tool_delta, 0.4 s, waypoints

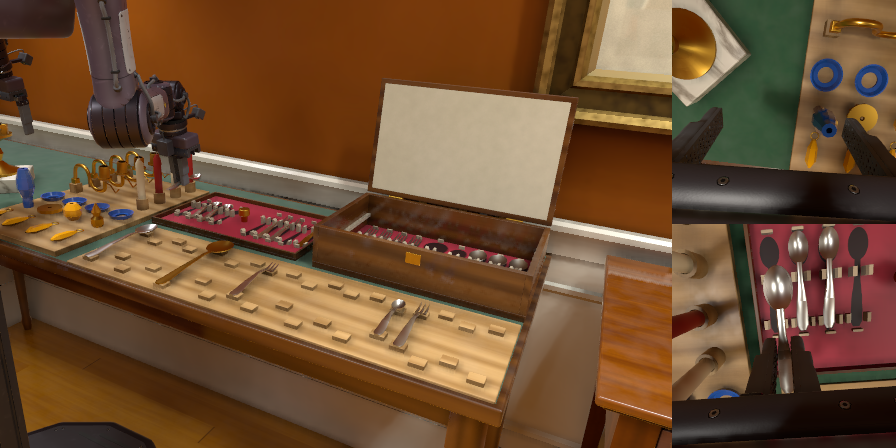R -362 393 1290, 6 99 14, 89 1 -45, 12. L -787 290 1338, 2 99 15, 91 5 -42, 110. Base. Camera 495, 2 36 93, 100 -5 0

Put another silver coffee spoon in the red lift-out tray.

R538486541498496500498 L500500500 B500499500
